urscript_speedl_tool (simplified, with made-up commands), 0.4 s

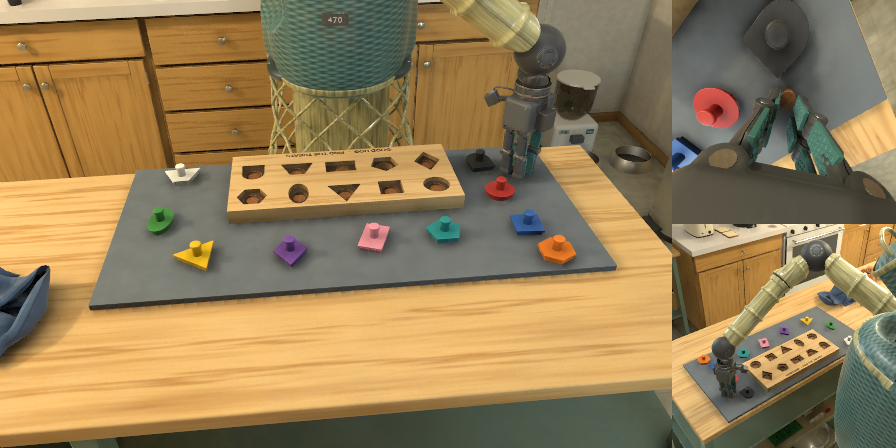R 343 609 997, 0 100 0, 77 0 64, 20. Base. Camera 645, -1 60 80, 100 2 0

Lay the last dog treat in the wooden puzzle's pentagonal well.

speedl(in_tool([0.055, -0.071, -0.123, 0.00, 0.00, 0.00]), a=5)
rq_move(214)
set_base([0.000, 0.000, 0.000])
